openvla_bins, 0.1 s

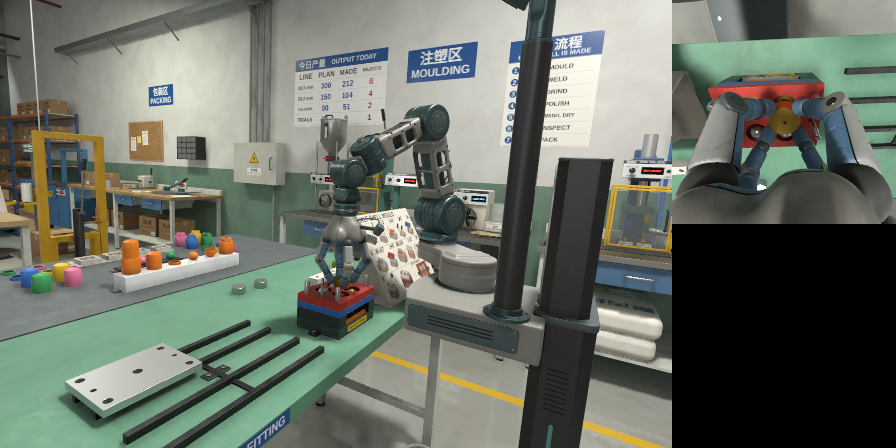R 16 134 946, -5 99 15, -98 -2 -18, 37, tips 0 -27 157, 28 0 157, 0 29 158, -28 0 158. Base. Camera 1207, 5 -99 -15

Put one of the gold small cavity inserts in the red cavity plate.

127 132 129 128 128 128 35 128 128 128 128 128 128 128 128 128 128 128 128 128 128 128
